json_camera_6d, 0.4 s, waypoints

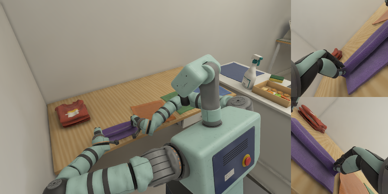R -76 167 1041, -21 50 84, -46 -81 37, 0, tips 13 33 105, 18 42 105, 1 42 105. L -262 224 967, -18 49 85, 40 83 -39, 0, tips 12 -31 105, 18 -42 105, 4 -41 105. Base. Camera 1523, -4 -84 -55
{"right": {"position": [-0.076, 0.167, 1.041], "rotation": [-0.863, 0.304, -0.403, -0.457, -0.810, 0.368], "gripper": 0.000, "thumb": [0.013, 0.033, 0.105], "index": [0.018, 0.042, 0.105], "middle": [0.001, 0.042, 0.105]}, "left": {"position": [-0.262, 0.224, 0.967], "rotation": [0.899, -0.269, 0.347, 0.399, 0.828, -0.394], "gripper": 0.000, "thumb": [0.012, -0.031, 0.105], "index": [0.018, -0.042, 0.105], "middle": [0.004, -0.041, 0.105]}, "base": [0.000, 0.000, 0.000]}

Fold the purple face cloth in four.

{"right": {"position": [-0.075, 0.169, 1.043], "rotation": [-0.864, 0.304, -0.402, -0.457, -0.809, 0.369], "gripper": 0.000, "thumb": [0.018, 0.068, 0.085], "index": [0.015, 0.018, 0.093], "middle": [0.005, 0.033, 0.099]}, "left": {"position": [-0.262, 0.226, 0.969], "rotation": [0.899, -0.268, 0.347, 0.399, 0.827, -0.396], "gripper": 0.000, "thumb": [0.018, -0.066, 0.085], "index": [0.014, -0.018, 0.091], "middle": [0.005, -0.030, 0.098]}, "base": [0.000, 0.000, 0.000]}
